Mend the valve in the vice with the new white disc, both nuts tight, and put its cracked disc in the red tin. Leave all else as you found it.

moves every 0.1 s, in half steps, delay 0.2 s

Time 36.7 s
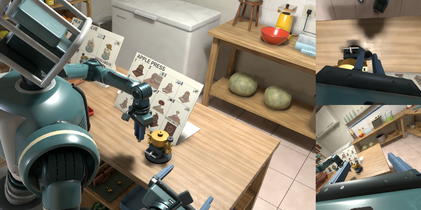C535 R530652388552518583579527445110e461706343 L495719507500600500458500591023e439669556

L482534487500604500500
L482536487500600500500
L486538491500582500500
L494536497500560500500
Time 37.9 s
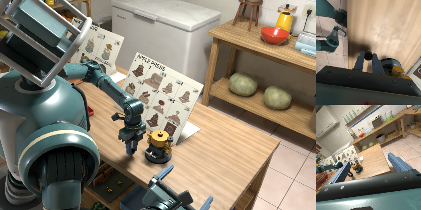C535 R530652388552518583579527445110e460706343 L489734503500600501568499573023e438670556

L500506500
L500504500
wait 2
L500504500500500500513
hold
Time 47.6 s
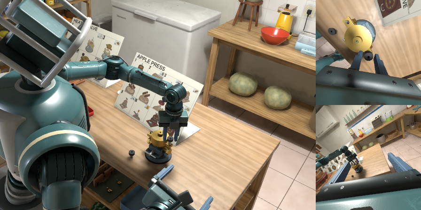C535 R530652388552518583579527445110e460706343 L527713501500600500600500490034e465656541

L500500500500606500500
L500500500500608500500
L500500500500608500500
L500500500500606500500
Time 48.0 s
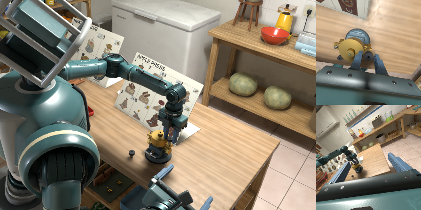C535 R530652388552518583579527445110e461706343 L527713501500600500560500420034e465654542

L500500500500600500500
L500500500500562500500
L500500500500520500500
hold
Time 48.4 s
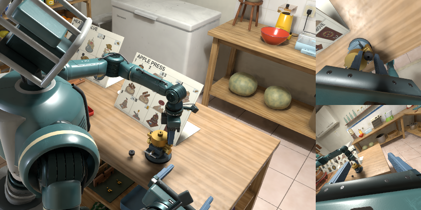C535 R530652388552518583579527445110e461706342 L527713501500600500489500401034e465654542

hold
L500498500500484500466e499492503
L500498500500464500500
L500498500500434500500
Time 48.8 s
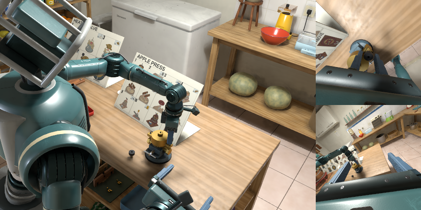C535 R530652388552518583579527445110e461706342 L527713501500600500487500401034e465653542

L500500500500406500500
L500500500500396500500
L500500500500394500500
L500500500500392500500e500500500
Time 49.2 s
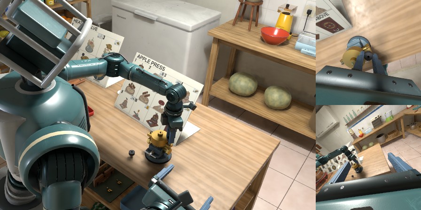C535 R530652388552518583579527445110e461706342 L527713501500600500543500410024e465655542

L500500500500392500500
L500498500500394500500
L500498500500394500500
L500498500500392500500
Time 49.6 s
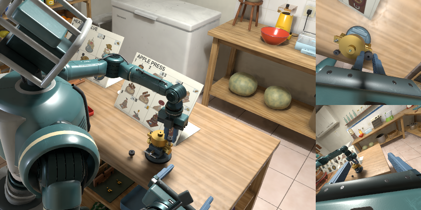C535 R530652388552518583579527445110e461706342 L527713501500600500595500470024e465656542

L500498500501392502500
L500498500501394502500
L498498501500392500500e501506497
L498498501500392500500
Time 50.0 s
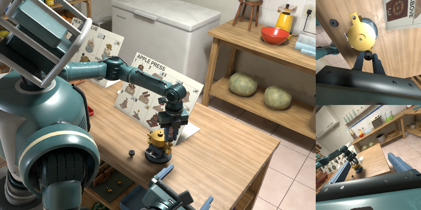C535 R530652388552518583579527445110e461706342 L527713501500600500587500549024e465659541

L498498501501394502500
L498498501501392502500e501506497
L498498501500394500500
L498498501500392500500
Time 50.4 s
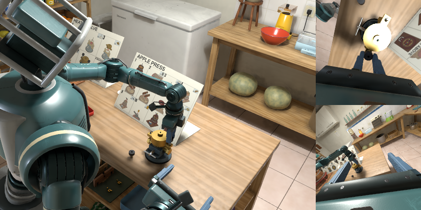C535 R530652388552518583579527445110e461706343 L528713501500600500523500597024e464660541

L497498499501392502500
L497498499501392502500
L497498499501394502500e500508496
L497498499501392502500
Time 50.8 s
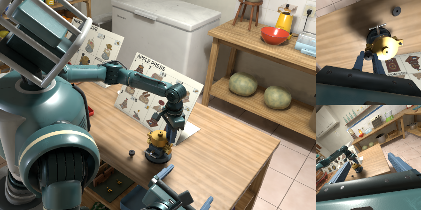C535 R530652388552518583579527445110e461706343 L528713501500600500444500583024e464664540

L499498498501392502500
L499498498501392502500
L499498498501392502500e500510496
L499496498500394500500
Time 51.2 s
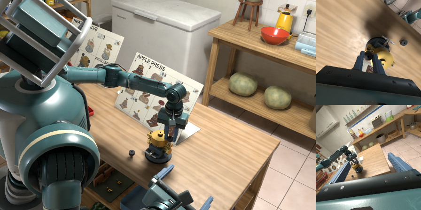C535 R530652388552518583579527445110e460706343 L527713501500600500401500514024e464667538

L499496498500402500500
L499496498500438500500
hold
hold
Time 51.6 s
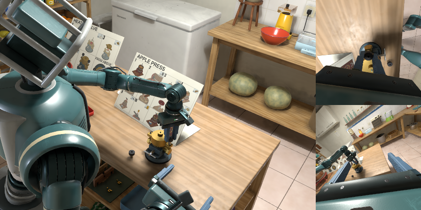C535 R530652388552518583579527445110e461706342 L527713501500600500418500443024e463669537

hold
L499498498500516500510
L499500498500536500500
L500502500500566500500
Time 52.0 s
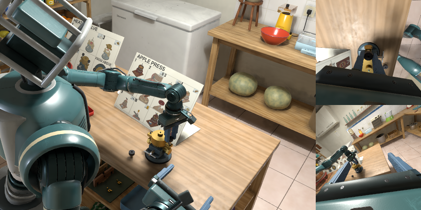C535 R530652388552518583579527445110e461706342 L527712501500600500419500441025e463669537

L501502502500592500500e502480508
L499500503501604502500
L499500503500606500500
L500500500498608501500
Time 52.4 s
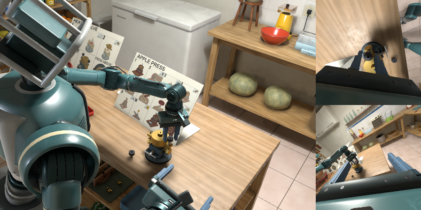C535 R530652388552518583579527445110e460706343 L527712501500600500400501494034e464666539

L500500500498606501500
L500500500500606500500
L500500500500608500500e503482505
L500500500500608500500
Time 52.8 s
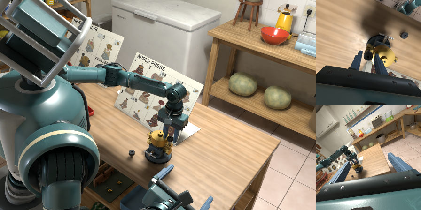C535 R530652388552518583579527445110e460706343 L527712501500600500428500569034e464663540

L500498500500606500500
L500500500500606500500
L500500500500606500500
L500500500500608500500e502484504
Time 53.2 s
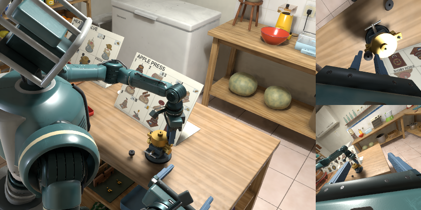C535 R530652388552518583579527445110e461706343 L527712501500600500502500600034e464661540

L500500500500608500500
L500500500498606501500
L500500500498608501500
L501500502500608500500
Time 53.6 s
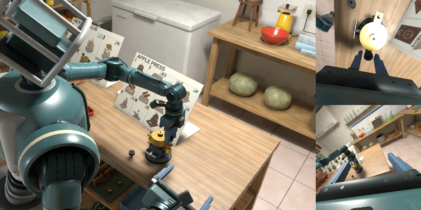C535 R530652388552518583579527445110e460706343 L527713501500600500575500567034e465658541

L500500500500606500500e500484504
L500500500500608500500
L500498500499608498500
L500500500500608500500
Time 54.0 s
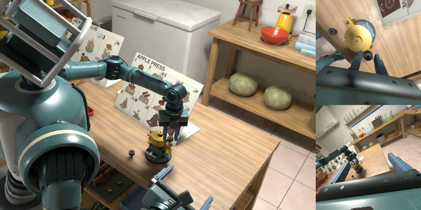C535 R530652388552518583579527445110e461706343 L527713501500600500600500491034e465655541

L500500500500606500500
L500500500500608500500
L500500500500608500500e501488502
L500500500500608500500
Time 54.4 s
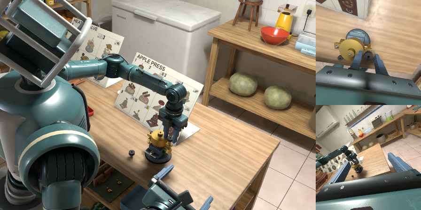C535 R530652388552518583579527445110e461706343 L527713501500600500561500421034e465655542

L500500500500598500500
L500500500498562501500
hold
L500500500500502500500
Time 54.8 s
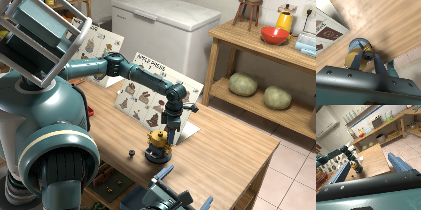C535 R530652388552518583579527445110e461706343 L527713501500600500490500401034e465653542

hold
L500500500500498500465
L500500500500486500500
L500500500500466500500
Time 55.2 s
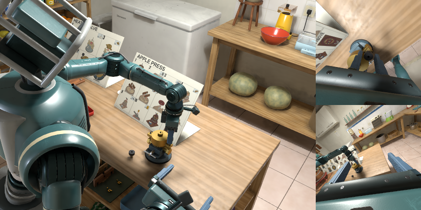C535 R530652388552518583579527445110e461706343 L527713501500600500486500401034e465653542

L500498500500434500500
L500498500500406500500e500500500
L500498500502396499500
L500498500502394499500
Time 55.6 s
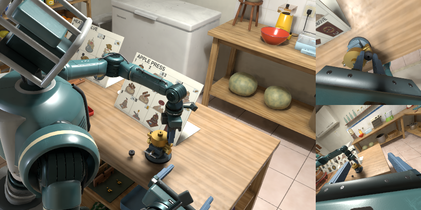C535 R530652388552518583579527445110e461706343 L527713501500600500534500406024e465654542

L500498500500394500500
L500498500500392500500e500502500
L500498500500392500500
L500498500500392500500
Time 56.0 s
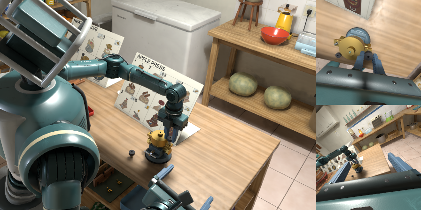C535 R530652388552518583579527445110e461706343 L527712501500600500591500460024e465655542

L500498500500392500500
L500498500500392500500
L500498500501392502500
L500498500501392502500e499504498
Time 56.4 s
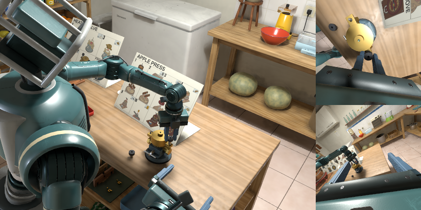C535 R530652388552518583579527445110e461706342 L527712501500600500592500540024e465658541

L498498501500394500500
L498498501500392500500
L498498501500394500500
L500498500500392500500e499506498
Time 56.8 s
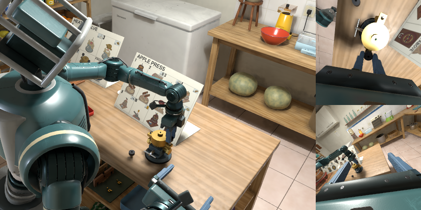C535 R530652388552518583579527445110e461706343 L528712501500600500533500594024e464660541

L500498500500392500500
L500496500500392500500
L497496499500392500500
L497496499500392500500
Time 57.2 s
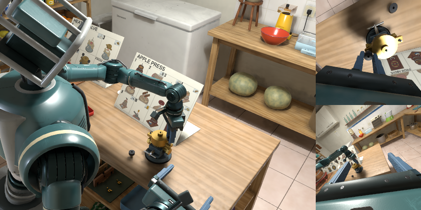C535 R530652388552518583579527445110e460706343 L528712501500600500453500588024e464662540

L499496498501394502500e500508496
L499496498501392502500
L499496498500392500500
L499496498500392500500e500510496
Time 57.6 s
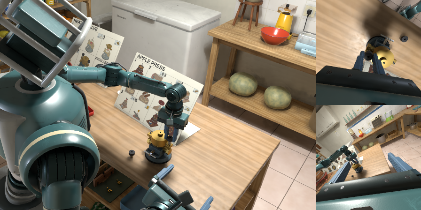C535 R530652388552518583579527445110e460706343 L527712501500600500403500525024e464665539

L499496498500394500500
L499496498500400500500
L499496498500440500500
L499496498500480500500
